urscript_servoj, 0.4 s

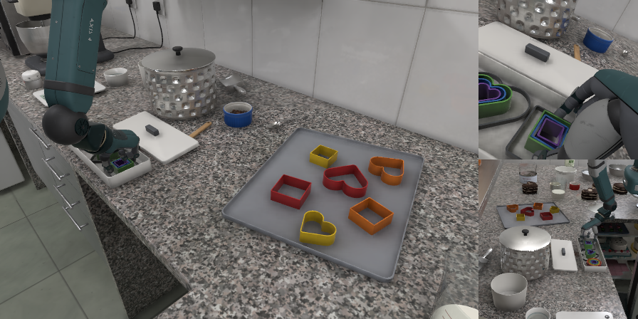R joints -38 77 133 -73 33, 308 230 29, -6 36 -93, 98 21 2, 29, tips 15 16 124, 15 76 125, 7 44 69. Torso joints 896. Base. Camera 190 -519 498, 43 71 -56, 84 -53 -3
servoj([-0.6573, 1.3384, 2.3295, -1.2728, 0.5683])
rq_move(177)
set_thumb([0.015, 0.016, 0.124])
set_index([0.015, 0.076, 0.125])
set_middle([0.007, 0.044, 0.069])
set_torso([0.896])
set_base([0.000, 0.000, 0.0000])

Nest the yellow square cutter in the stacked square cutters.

servoj([-0.6532, 1.2754, 2.3814, -1.2622, 0.5654])
rq_move(168)
set_thumb([0.015, 0.014, 0.124])
set_index([0.015, 0.080, 0.125])
set_middle([0.007, 0.043, 0.073])
